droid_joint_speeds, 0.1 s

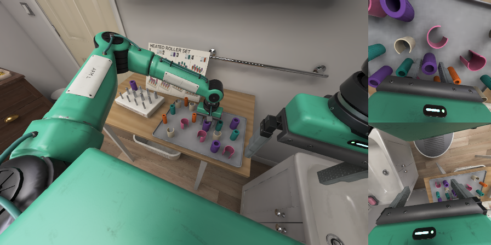R joints 118 34 -69 136 -47 96 -71, 269 -105 347, 0 1 -100, 0 100 1, 110. L joints 100 25 -113 104 94 -69 76, 544 73 52, 1 0 -100, 0 100 0, 48. Torso joints 613. Camera 126 29 559, 58 24 -77, 38 -92 0

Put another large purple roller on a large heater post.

[0.00, 0.00, 0.00, 0.00, 0.00, 0.00, 0.00, 0.00, 0.00, 0.00, 0.00, 0.00, 0.00, 0.00, 0.00, 0.70, 0.000]
